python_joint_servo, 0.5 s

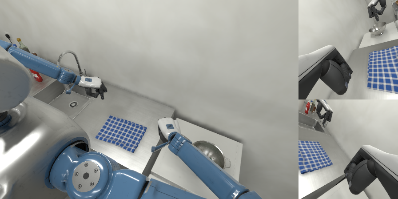R joints 108 87 -140 138 23 -21 51, 518 -284 298, 22 17 -96, 76 58 28, 0, tips 30 62 114, 25 66 176, 9 62 106, -14 57 94, -31 55 85. L joints 112 64 -145 124 11 -7 72, 602 214 290, 17 -22 -96, -60 75 -28, 0, tips 30 -63 114, 24 -68 177, 9 -62 105, -15 -58 94, -31 -55 85. Torso joints 637. Camera -10 -437 1149, 63 29 -72, 45 -89 3
right.servo_j([1.877, 1.518, -2.439, 2.401, 0.402, -0.372, 0.896])
right.gripper.move(0.000)
right.move_thumb(0.030, 0.062, 0.114)
right.move_index(0.025, 0.066, 0.176)
right.move_middle(0.009, 0.062, 0.106)
right.move_ring(-0.014, 0.057, 0.094)
right.move_little(-0.031, 0.055, 0.085)
left.servo_j([1.946, 1.109, -2.523, 2.166, 0.187, -0.128, 1.254])
left.gripper.move(0.000)
left.move_thumb(0.030, -0.063, 0.114)
left.move_index(0.024, -0.068, 0.177)
left.move_middle(0.009, -0.062, 0.105)
left.move_ring(-0.015, -0.058, 0.094)
left.move_little(-0.031, -0.055, 0.085)
torso.move(0.637)

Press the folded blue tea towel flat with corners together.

right.servo_j([1.869, 1.527, -2.427, 2.423, 0.377, -0.418, 0.933])
right.move_thumb(0.030, 0.063, 0.114)
right.move_index(0.025, 0.068, 0.177)
right.move_middle(0.009, 0.061, 0.106)
left.servo_j([1.987, 1.105, -2.562, 2.178, 0.209, -0.146, 1.257])
left.move_thumb(0.031, -0.063, 0.114)
left.move_index(0.025, -0.067, 0.177)
left.move_little(-0.031, -0.055, 0.084)
